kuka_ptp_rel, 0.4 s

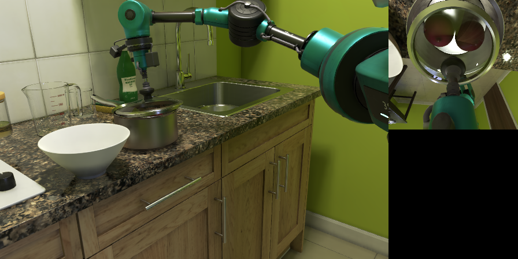R joints -32 136 39 42 -51 98 12, 521 -395 148, -9 10 -99, -40 -91 -6, 0. Torso joints 406. Camera 445 479 323, -5 -95 -32, -100 6 -3

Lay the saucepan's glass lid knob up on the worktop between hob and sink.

PTP_REL {A1 2.03, A2 -0.06, A3 -0.49, A4 0.18, A5 -0.33, A6 1.18, A7 1.00}
